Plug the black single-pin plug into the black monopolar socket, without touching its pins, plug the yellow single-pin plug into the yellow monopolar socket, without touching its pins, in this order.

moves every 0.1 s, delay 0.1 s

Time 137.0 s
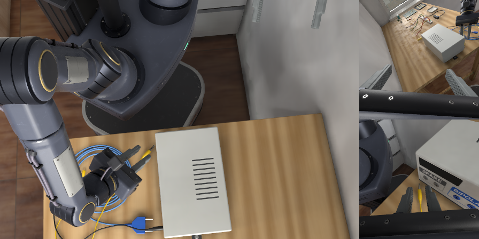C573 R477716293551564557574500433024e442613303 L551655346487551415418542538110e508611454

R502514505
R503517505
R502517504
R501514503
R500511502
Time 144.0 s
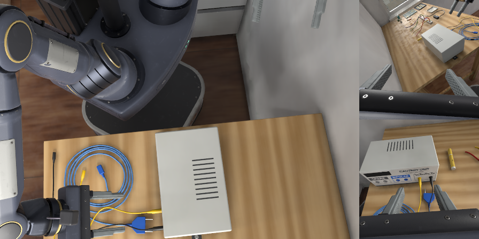C573 R468694257576564507509500400060e432610315 L551655346487551415418542538110e508611454

hold
hold
hold
R499499501
hold
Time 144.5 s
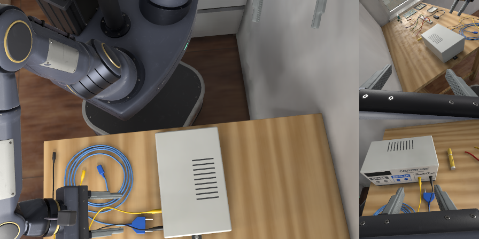C573 R468694257576564507510500400060e432610315 L551655346487551415418542538110e508611454

hold
hold
hold
hold
hold
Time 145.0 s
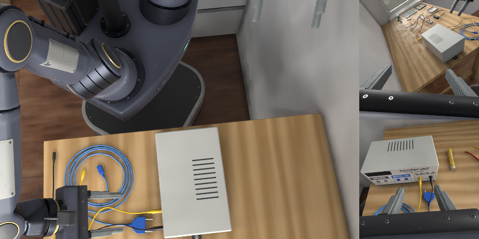C573 R467694257576564507510500400060e432610315 L551655346487551415418542538110e508611454

done
